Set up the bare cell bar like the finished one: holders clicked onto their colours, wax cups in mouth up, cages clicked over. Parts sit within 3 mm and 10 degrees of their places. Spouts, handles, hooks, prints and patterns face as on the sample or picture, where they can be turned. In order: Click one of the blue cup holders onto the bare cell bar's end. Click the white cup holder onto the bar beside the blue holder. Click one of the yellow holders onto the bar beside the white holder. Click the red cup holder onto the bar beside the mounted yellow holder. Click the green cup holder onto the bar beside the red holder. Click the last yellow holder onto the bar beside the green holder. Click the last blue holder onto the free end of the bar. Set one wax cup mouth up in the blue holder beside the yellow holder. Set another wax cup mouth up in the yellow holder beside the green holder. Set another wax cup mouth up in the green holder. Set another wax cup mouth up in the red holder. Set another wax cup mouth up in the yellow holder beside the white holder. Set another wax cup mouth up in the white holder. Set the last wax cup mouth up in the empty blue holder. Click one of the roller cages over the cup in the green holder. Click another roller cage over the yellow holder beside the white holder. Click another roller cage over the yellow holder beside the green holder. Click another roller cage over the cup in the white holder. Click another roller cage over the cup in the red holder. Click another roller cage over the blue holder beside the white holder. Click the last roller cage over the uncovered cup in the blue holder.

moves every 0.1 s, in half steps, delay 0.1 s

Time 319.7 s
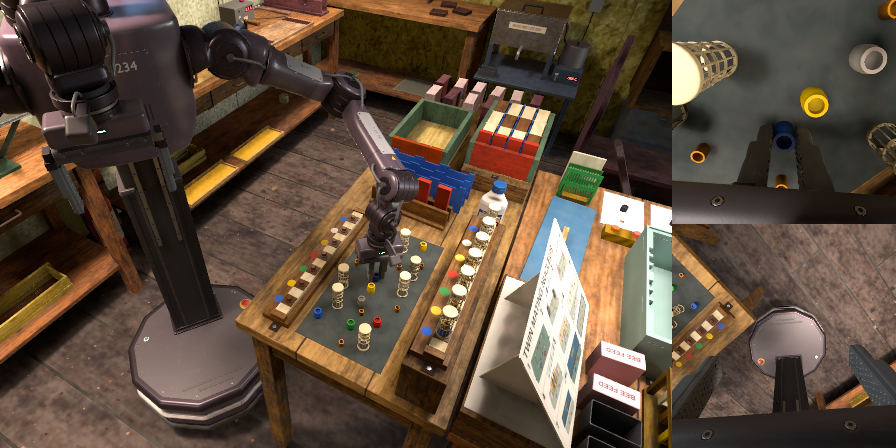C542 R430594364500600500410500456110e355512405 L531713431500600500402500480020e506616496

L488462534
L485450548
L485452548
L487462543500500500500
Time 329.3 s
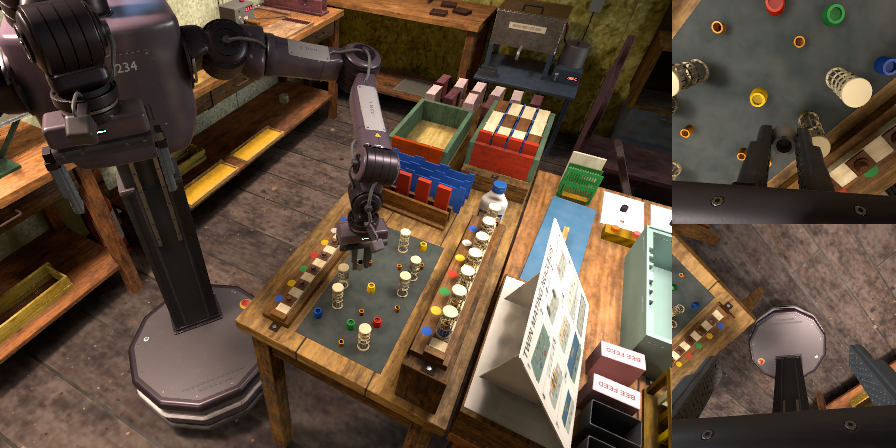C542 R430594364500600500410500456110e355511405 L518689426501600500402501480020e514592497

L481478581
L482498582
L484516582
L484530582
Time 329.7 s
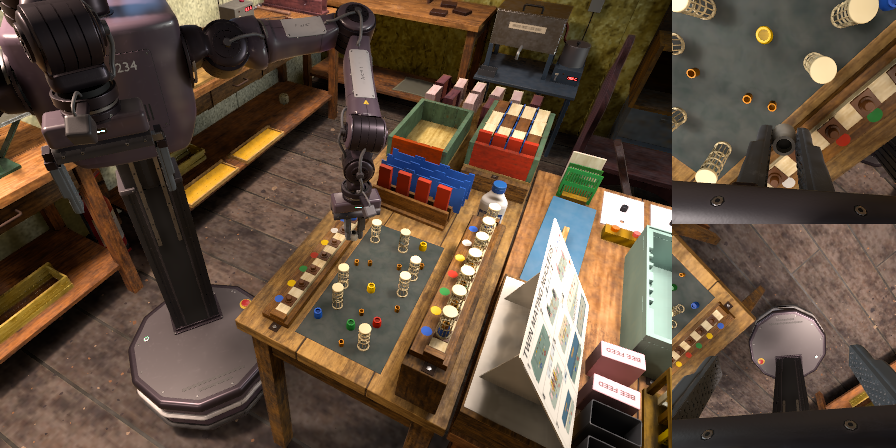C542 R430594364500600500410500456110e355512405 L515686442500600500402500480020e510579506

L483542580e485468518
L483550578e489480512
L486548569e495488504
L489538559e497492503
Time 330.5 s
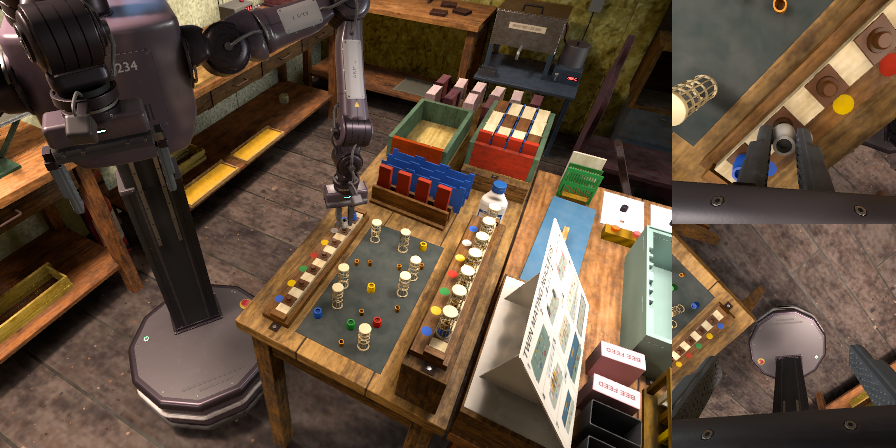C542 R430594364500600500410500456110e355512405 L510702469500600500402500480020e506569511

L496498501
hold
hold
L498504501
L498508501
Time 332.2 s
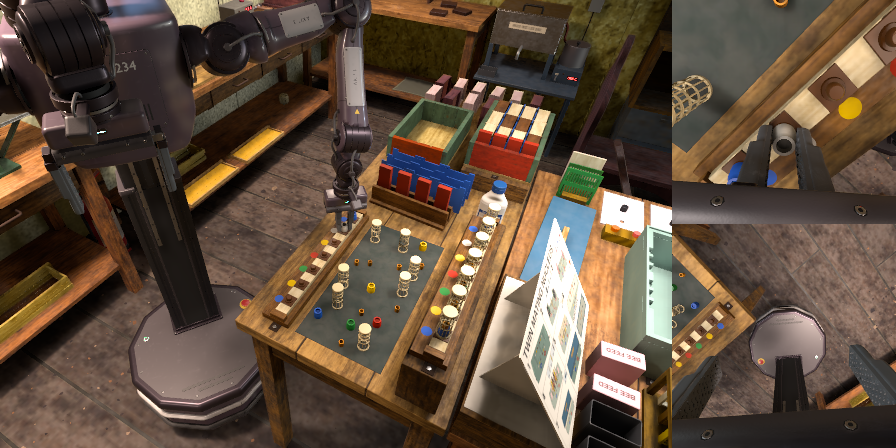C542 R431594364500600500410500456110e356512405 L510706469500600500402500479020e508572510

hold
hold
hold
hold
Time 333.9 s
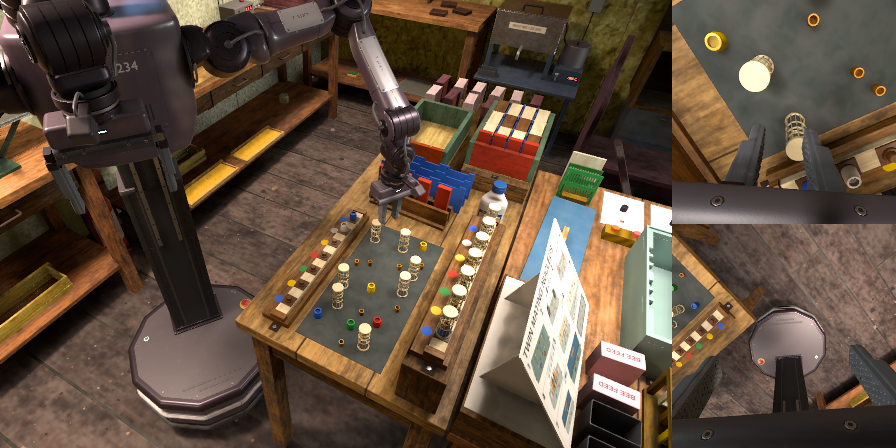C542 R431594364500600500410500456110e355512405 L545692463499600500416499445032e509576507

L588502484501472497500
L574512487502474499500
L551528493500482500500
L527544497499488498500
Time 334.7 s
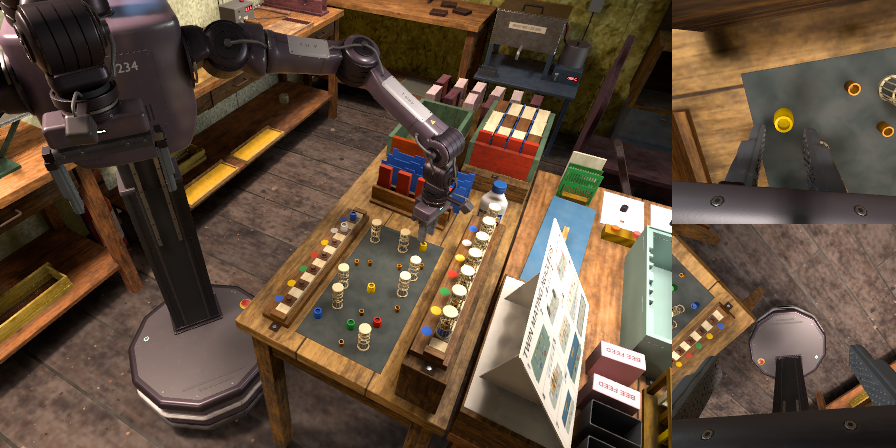C542 R430594364500600500410500456110e355512405 L566706459500600500432500427032e513598494

hold
L496500501
hold
hold
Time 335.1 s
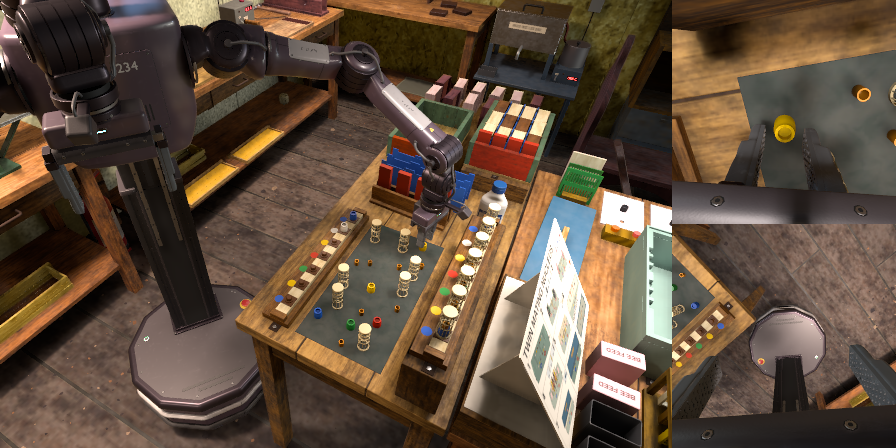C542 R430594364500600500410500456110e355512405 L567708459500600500431500427032e513599494

hold
hold
L498510501
L496522501
L496524501
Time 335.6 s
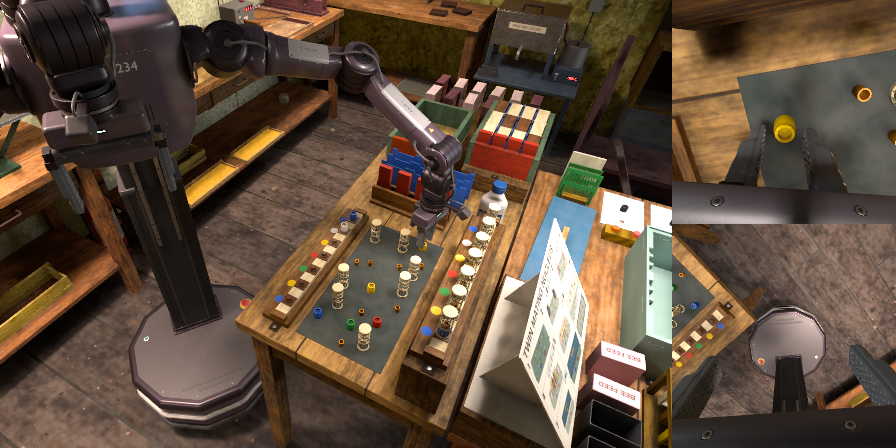C542 R430594364500600500410500456110e355512405 L567709459500600500431500427032e513599493

L496518501500500500478
L496510501
L496502501
hold
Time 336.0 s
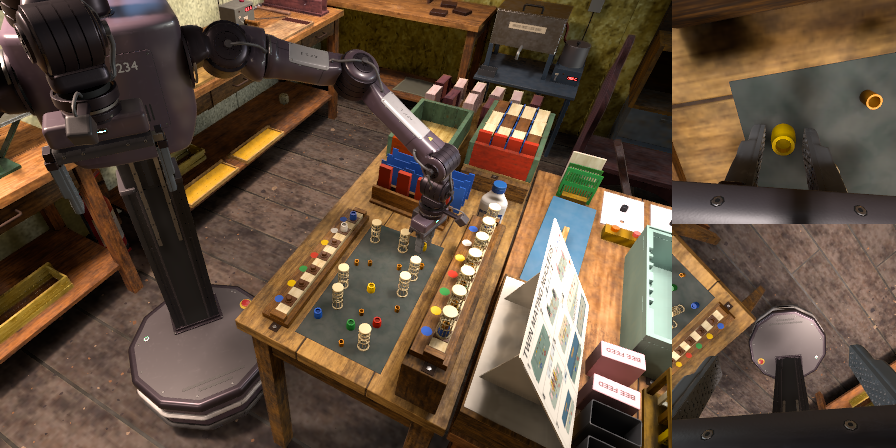C542 R430594364500600500410500456110e355512405 L567714459500600500431500427030e513603491

L496498501
hold
hold
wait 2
L498484501
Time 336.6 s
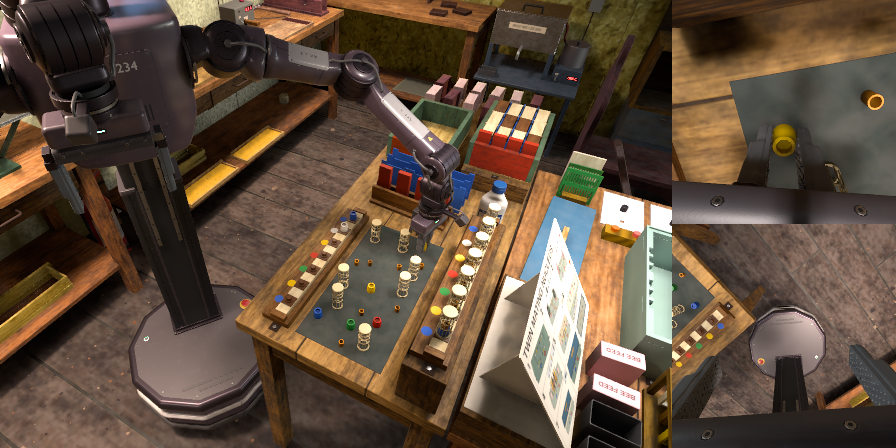C542 R430594364500600500410500456110e355512405 L566714459500600500431500427019e513603491

L498468501
L496440501
L492420503
L484418501500502500500
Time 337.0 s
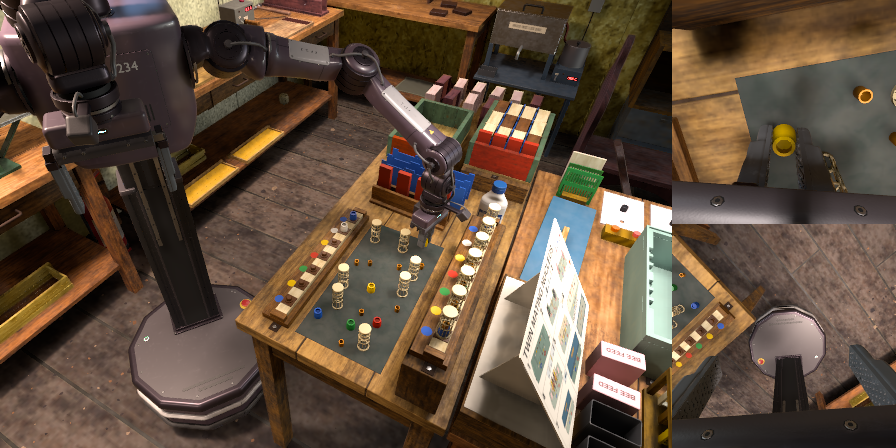C542 R431594364500600500410500456110e355512405 L567705459500600500432500427019e513595496

L468432499
L441456500500506500500
L416478497500508500500
L401492496500510500500
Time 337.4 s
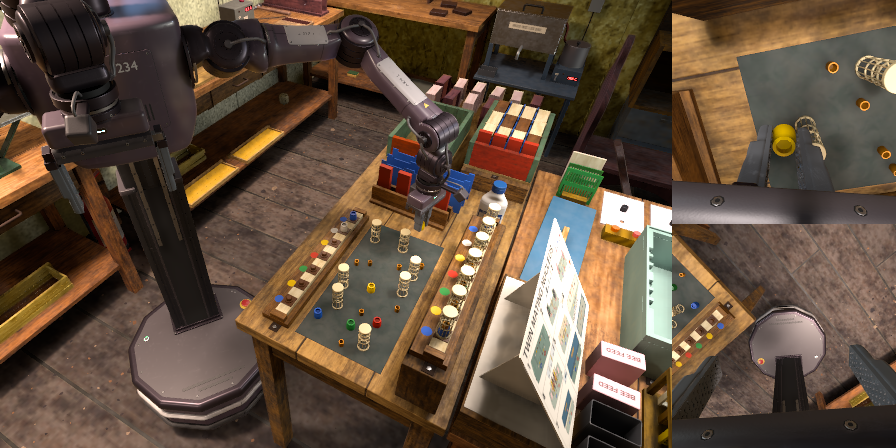C542 R430594364500600500410500456110e355512405 L560693459500600500430500429019e512585503

L392498495499514503500
L389498496499516503500e486470522
L391498496500516500500
L390504494500514500500
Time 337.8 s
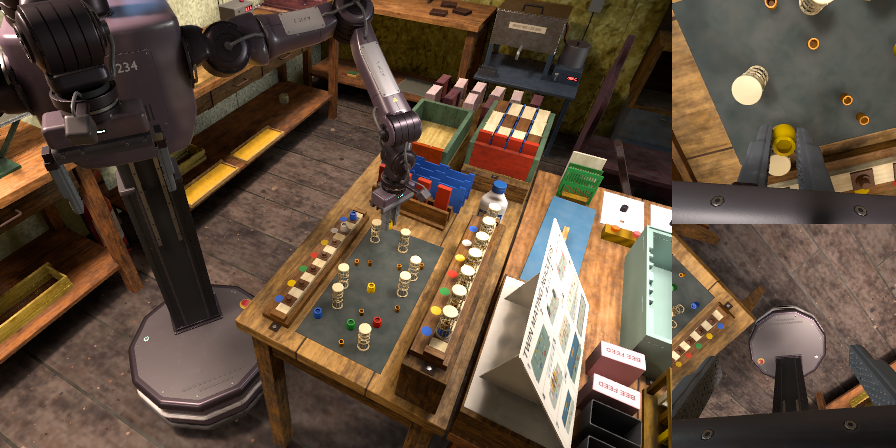C542 R430594364500600500410500456110e355512405 L534692458500600500422500437019e508573509

L391514496501514502500
L399528495500512500500
L408540498500510500500
L434536498498506501500
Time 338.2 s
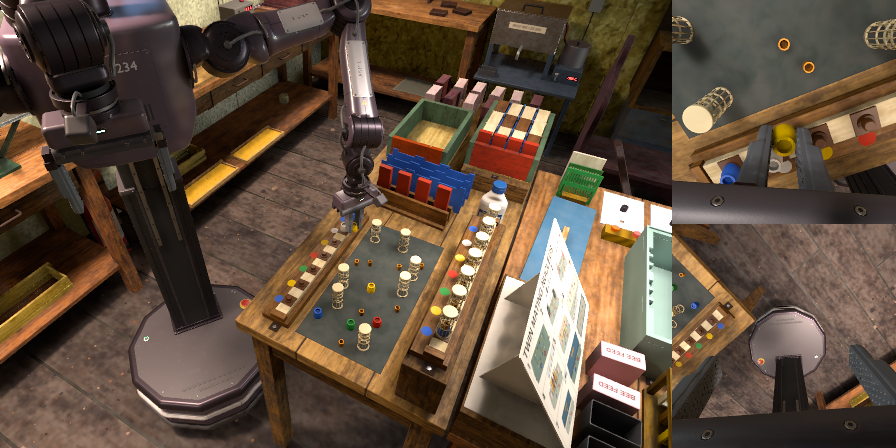C542 R430594364500600500410500456110e355512405 L514696457500600501417500444019e508573509

L458524500498504501500
L481510500500502500500
L492502501
hold
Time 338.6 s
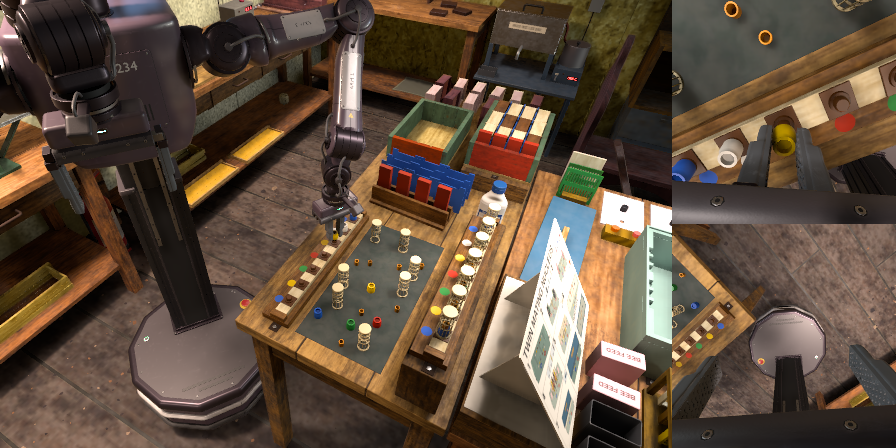C542 R430594364500600500410500456110e355512405 L503702457500600500415500447019e509577507

hold
L498502501
L500508500
L498512501
L498512501
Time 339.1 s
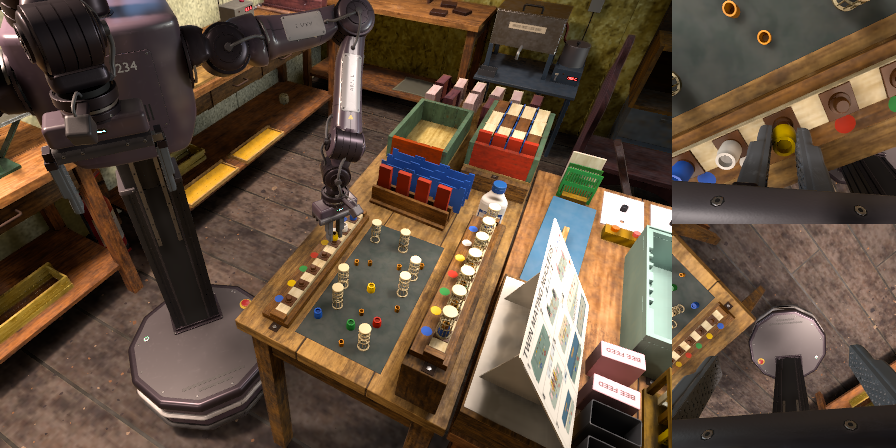C542 R430594364500600500410500456110e355512405 L504703457500600500415500447019e510578507

L498512501
L498512501
L496514501
L496516501
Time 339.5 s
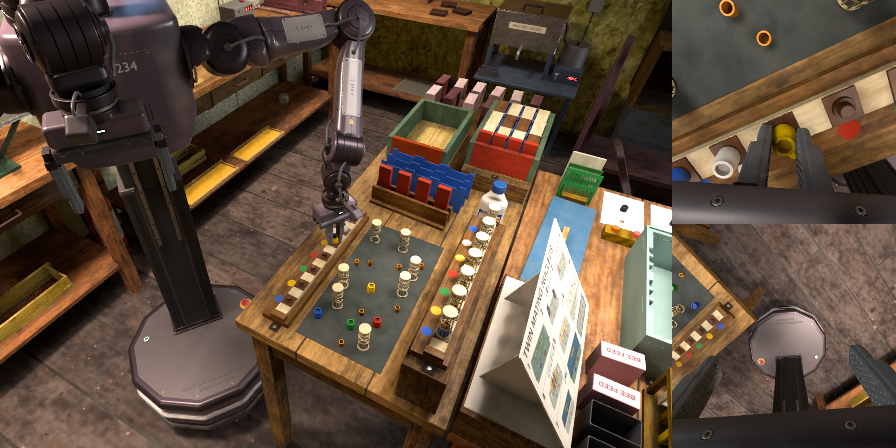C542 R430594364500600500410500456110e355512405 L504705456500600500415500447019e510580506

hold
hold
hold
L496506501
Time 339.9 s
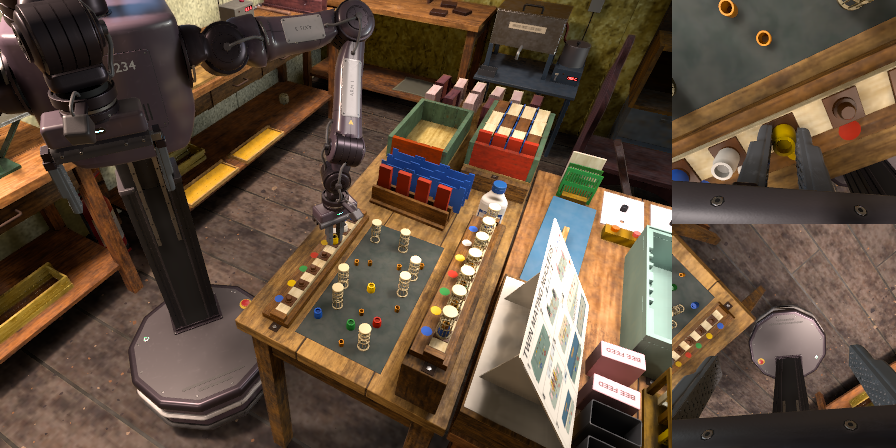C542 R430594364500600500410500456110e356512405 L504706456500600500415500447019e510580506

L496500501500500500513
L496498501
hold
hold
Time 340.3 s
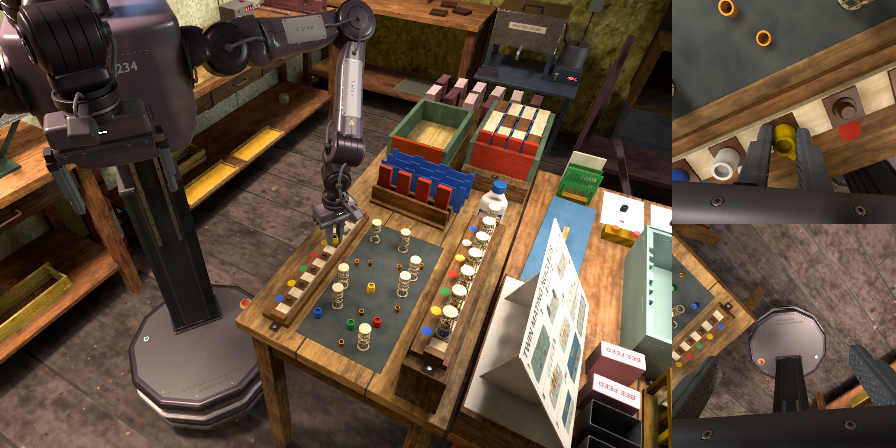C542 R431594364500600500410500456110e355512405 L504706457500600500415500447031e510580506

L498496501
L499488498
L500476494
L506460481
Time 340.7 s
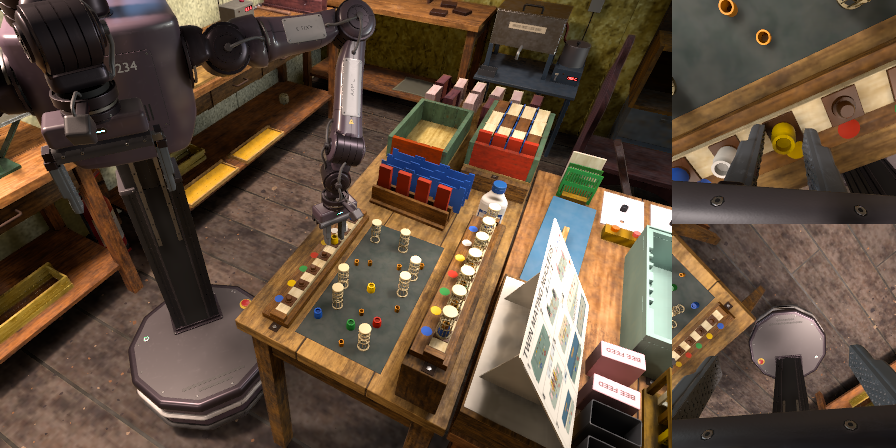C542 R430594364500600500410500456110e355512405 L504704456500600500415500447032e510579507

L513448466
L521456446
L528472429
L533488419
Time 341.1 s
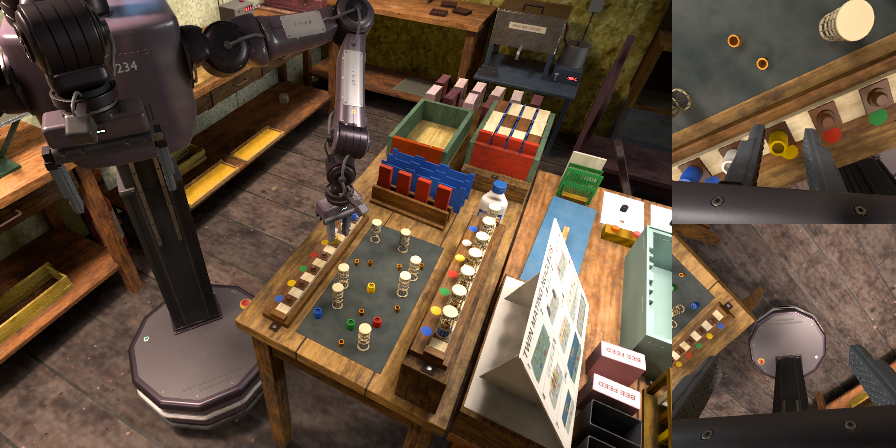C542 R430594364500600500410500456110e355512405 L508695447500600500415500447032e511582505

L534496416
L534498416
L534498416
L534504416
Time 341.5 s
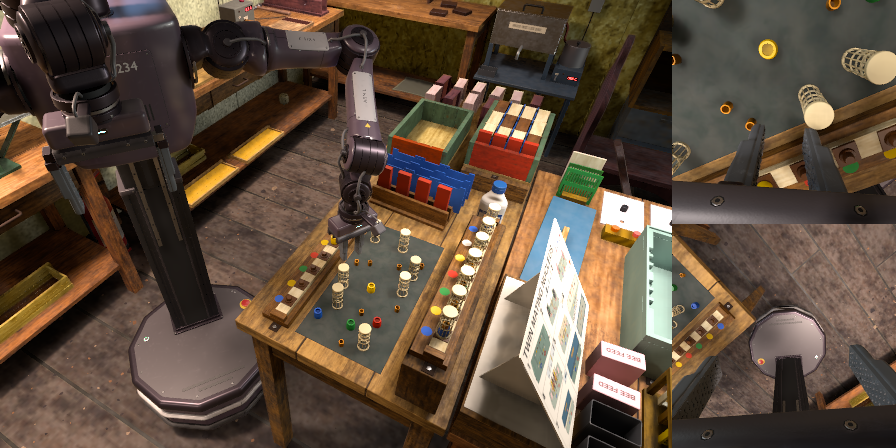C542 R431594364500600500410500456110e355512405 L516694428500600500415500447032e514597493

L534512416e505550422
L534526416
L535538418
L529546426
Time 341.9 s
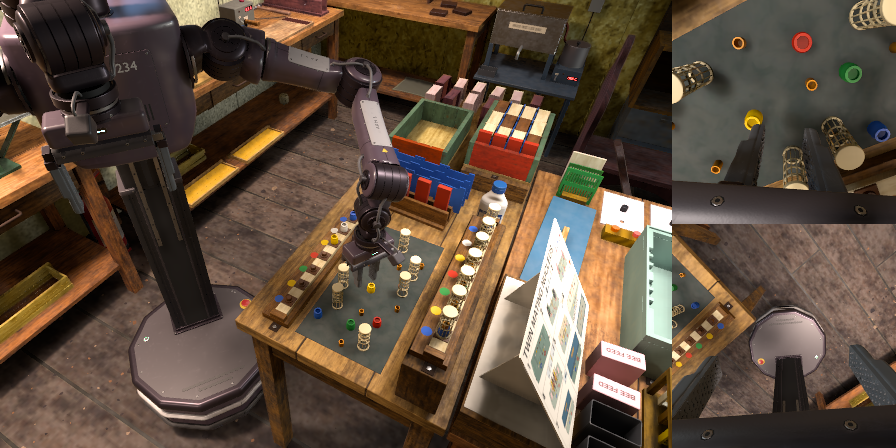C542 R430594364500600500410500456110e355512405 L523697411499600500415500447032e514605480

L524544436
L517534458
L511520477
L505506490
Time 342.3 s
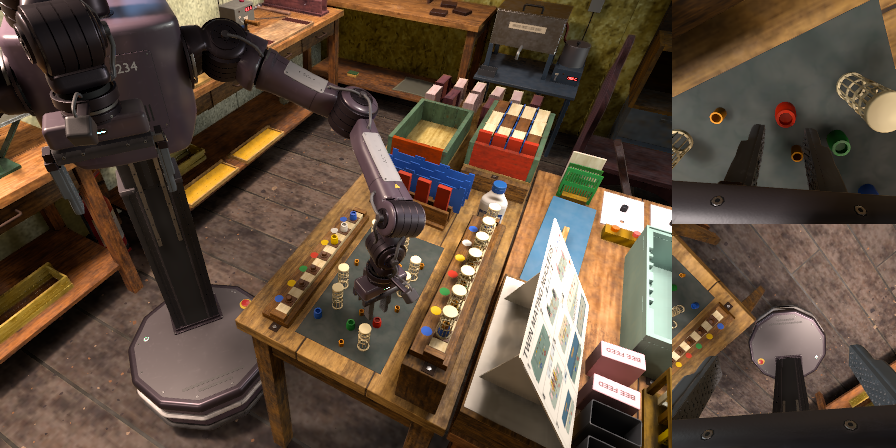C542 R430594363500600500410500456110e355512405 L529707397499600501415500447032e511613464

L499500498
hold
hold
L496510501
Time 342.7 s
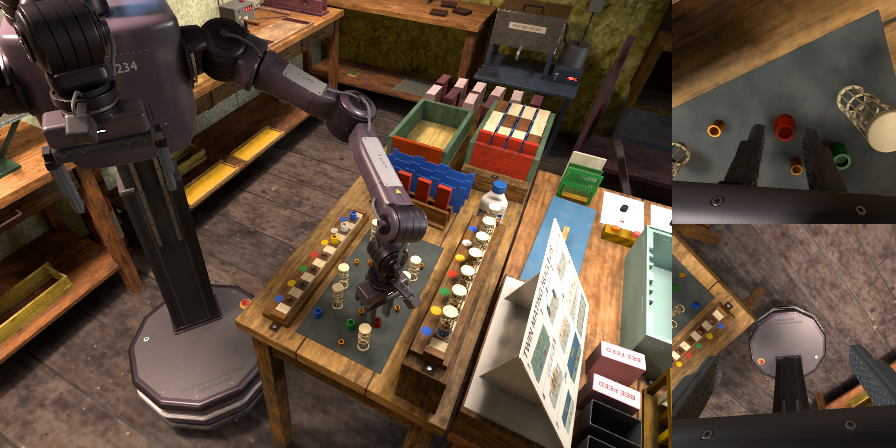C542 R430594364500600500410500456110e355512405 L530708395500600500415500447032e510613462

L496522501
L496524501
L496520501500500500477
L496512501
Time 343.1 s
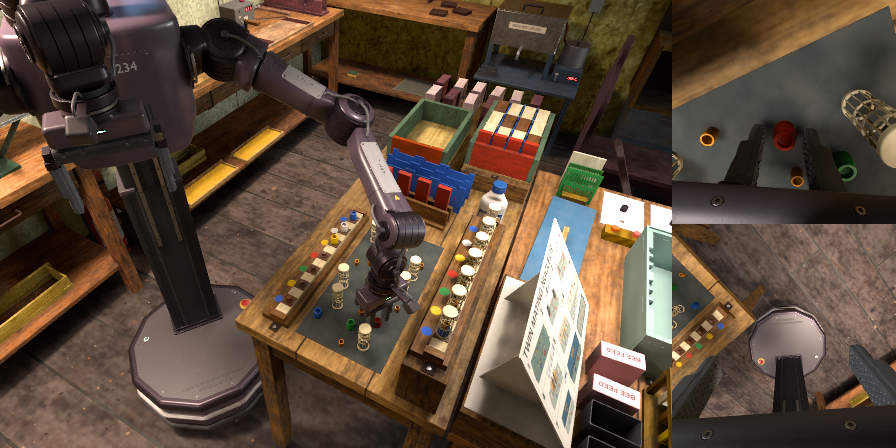C542 R430594364500600500410500456110e355512405 L530713395500600500415500447032e510615461

L498504501
hold
hold
hold
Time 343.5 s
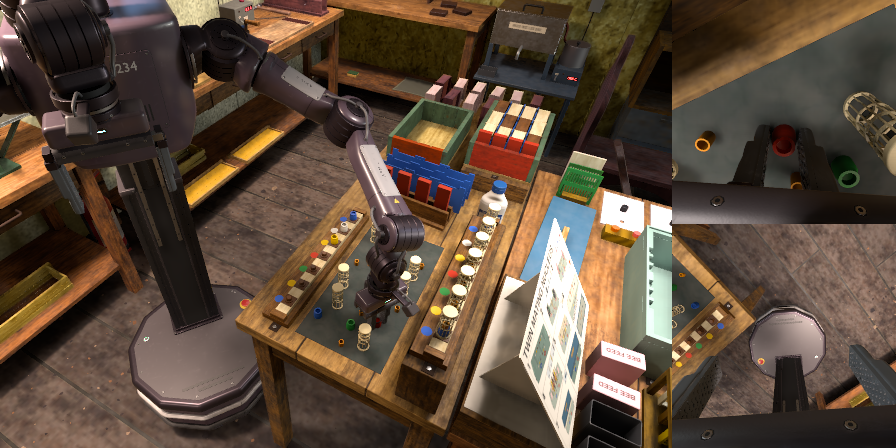C542 R430594364500600500410500456110e355512405 L530714395500600500415500447020e509616460

hold
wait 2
L497490503
L494478506
L488460515
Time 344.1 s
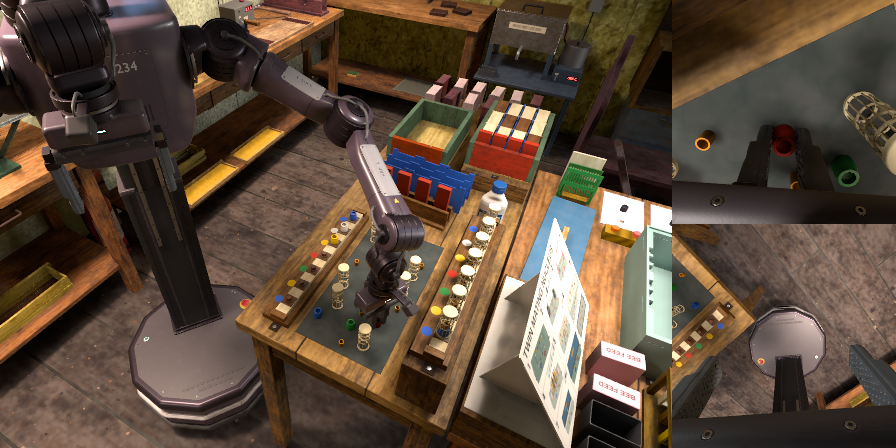C542 R430594364500600500410500456110e355512405 L530714395500600500415500447019e509615460

L480444528
L470434542
L460430556
L453440565
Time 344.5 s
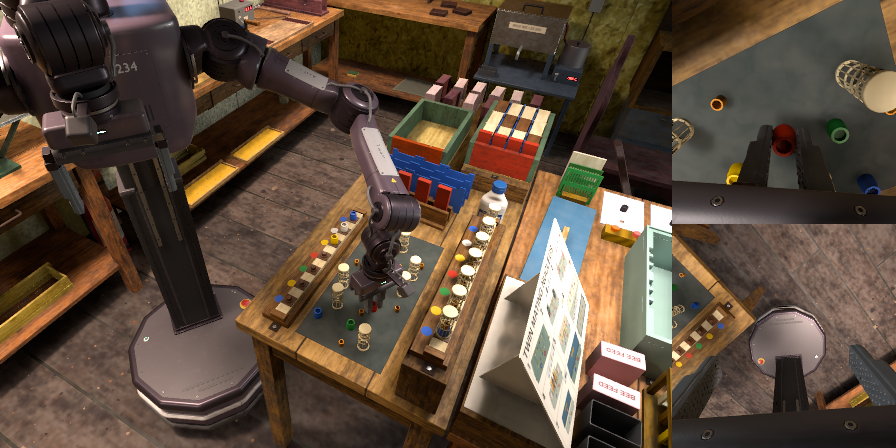C542 R430594364500600500410500456110e355512405 L526703401500600500415500447019e512611470

L450456570
L451476572
L450490570
L448498571
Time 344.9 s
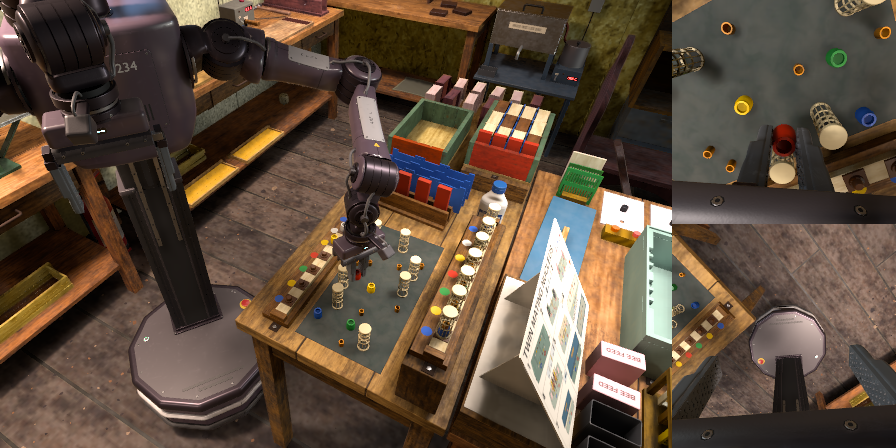C542 R430594364500600500410500456110e355512405 L515693418500600500415500447019e514600489

L448502571
L450512570
L452522570
L458530561
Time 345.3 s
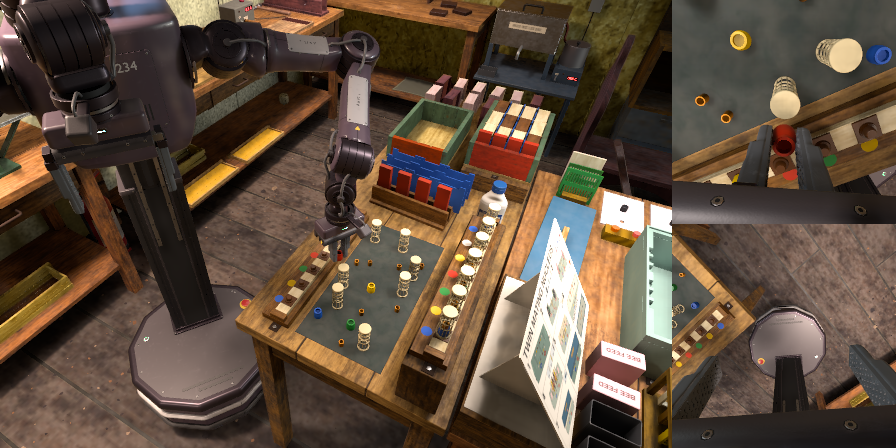C542 R430594364500600500410500456110e355512405 L505694432500600500415500447019e513593498

L465534550
L474528535
L484516520
L491506512
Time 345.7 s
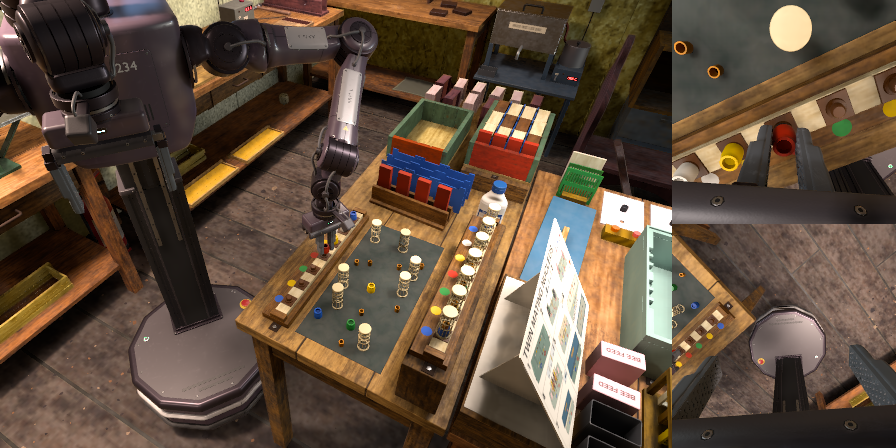C542 R430594364500600500410500456110e355512405 L497701443500600500415500447019e512588502

hold
hold
hold
L497502499
L498508501
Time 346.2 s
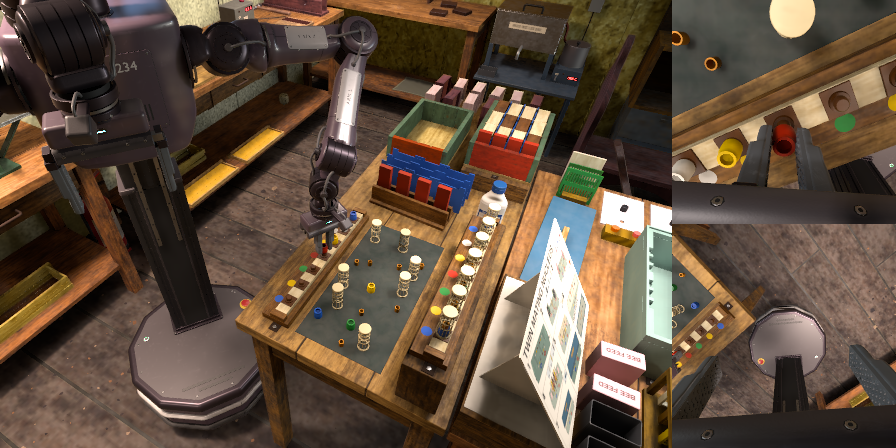C542 R430594364500600500410500456110e355512405 L497702444500600500415500447019e512588502

L498512501
L498512501
L499512503
L499512503
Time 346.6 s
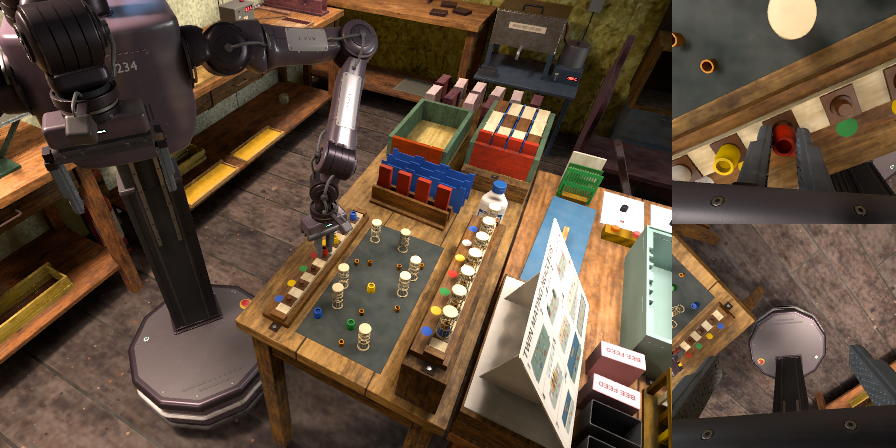C542 R430594364500600500410500456110e355512405 L497705444500600500415500447019e512590501

L496514501
L496514501
L496514501
hold
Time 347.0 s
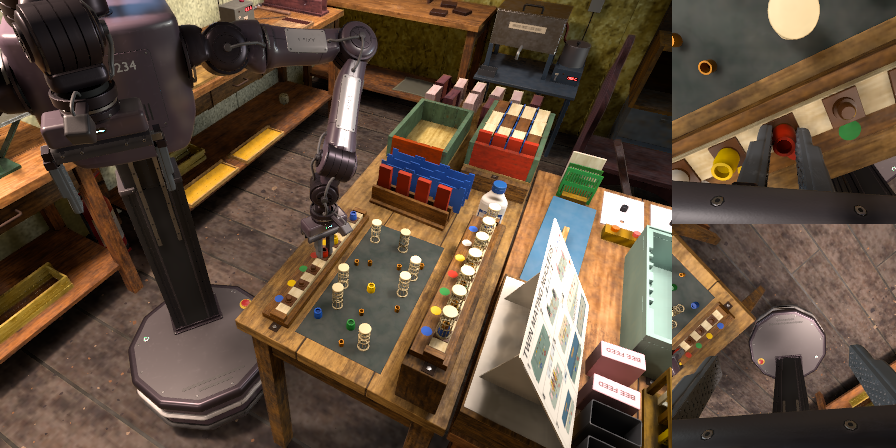C542 R430594364500600500410500456110e355512405 L497706444500600500415500447019e512590501

hold
L496506501
L496500501500500500513
L496498501
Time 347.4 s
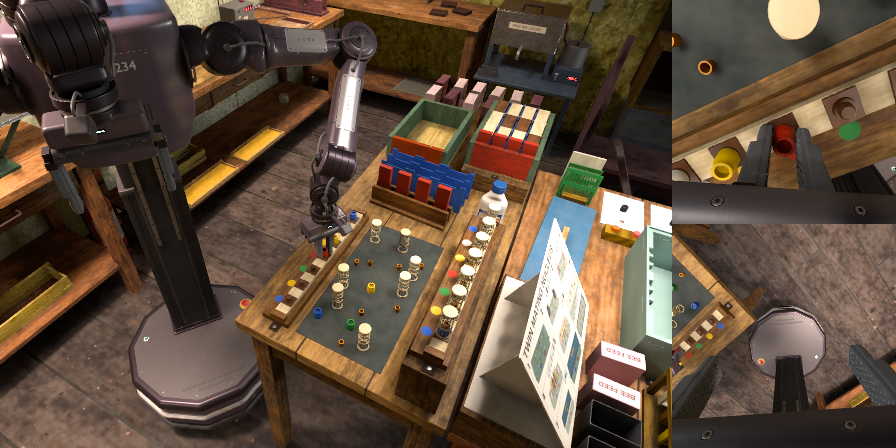C542 R430594364500600500410500456110e356512405 L497706444500600500415500447019e512590501

hold
hold
hold
hold
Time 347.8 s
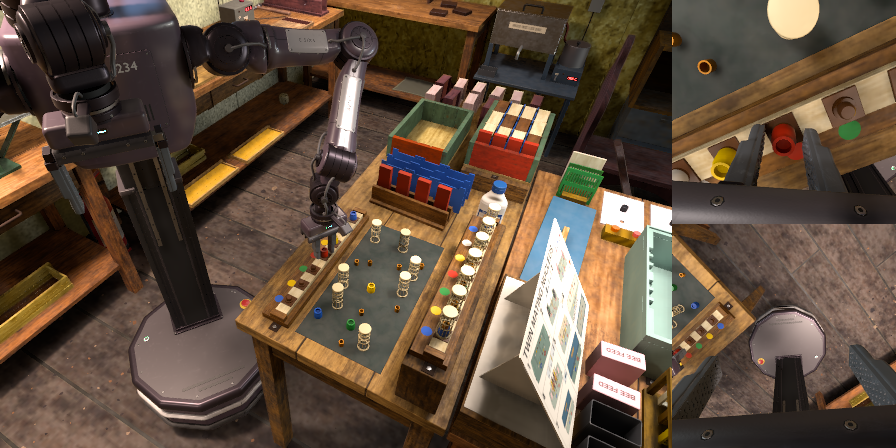C542 R430594364500600500410500456110e355512405 L497706444500600500415500447032e512590501

L498496501
L499486498
L502472493
L508450474500504500500
